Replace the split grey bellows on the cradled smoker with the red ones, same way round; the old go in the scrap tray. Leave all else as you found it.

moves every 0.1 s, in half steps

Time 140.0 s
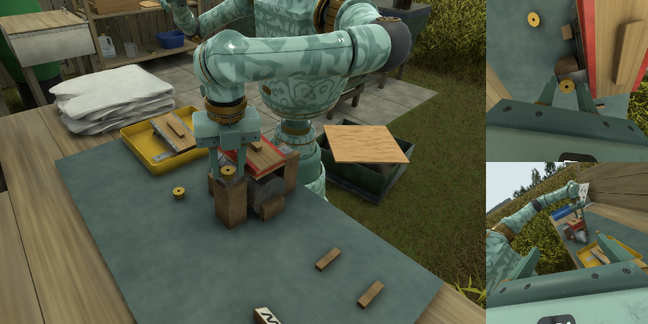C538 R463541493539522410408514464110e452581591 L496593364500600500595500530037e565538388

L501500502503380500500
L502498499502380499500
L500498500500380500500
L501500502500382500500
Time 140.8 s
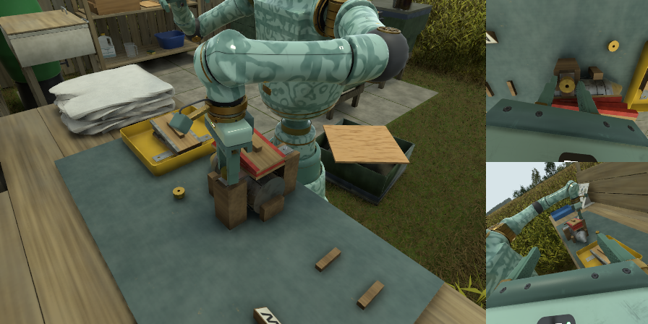C538 R463541493539522410408514464110e452581591 L496593364500600500451500587037e565542388

L501498502502380499500
L501498502500380500500
L500500500500380500500
L502500499501382502500
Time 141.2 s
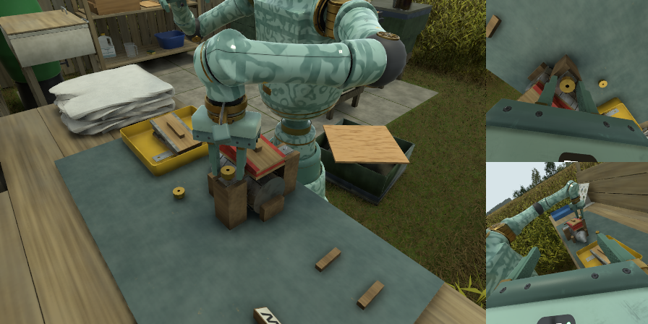C538 R463541493539522410408514464110e452581591 L496593364500600500401500517037e564545388

L501498502503380500500
L501498502502380499500
L500500500500380500500
L500500500500382500500
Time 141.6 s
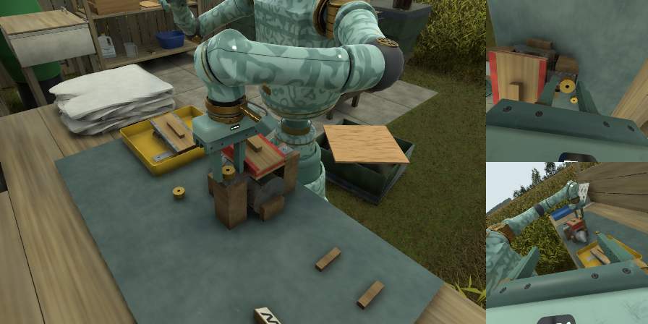C538 R463541493539522410408514464110e452581591 L496593364500600499425500434037e564547388

L500498500502382499500
L501498502503380500500
L501498502501382502500
L503498500500382500500
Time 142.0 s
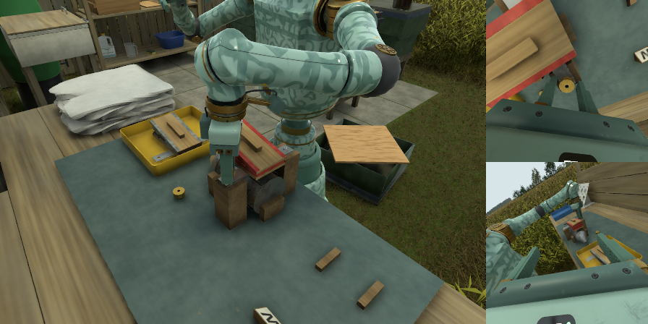C538 R463541493539522410408514464110e452581591 L496593364500600500503500400037e564550389

L502500499502382499500
L500500500502380499500
L500498500501390502479
hold
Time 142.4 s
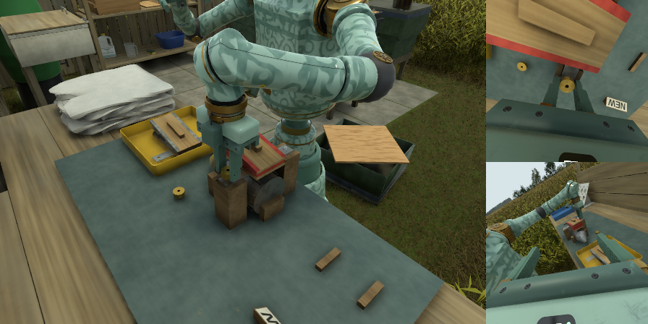C538 R463541493539522410408514464110e452581591 L496593364500600500574500433027e563553389

L503498500500500500500
L503500500500556500500
L503500500500596500500
L503500500497616500500
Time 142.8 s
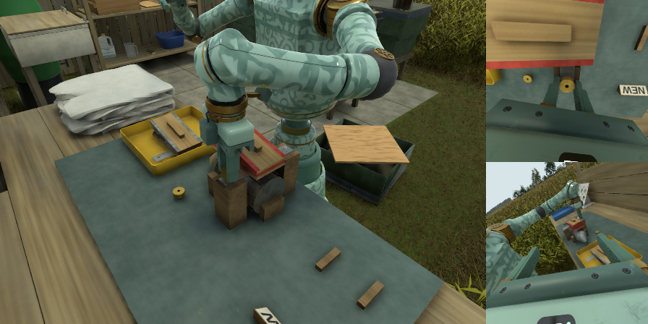C538 R463541493539522410408514464110e452581591 L496593364500600500535500406027e563552389

L501500502497620500500
L501500502499618498500
L501500502499618498500
L501500502497618500500
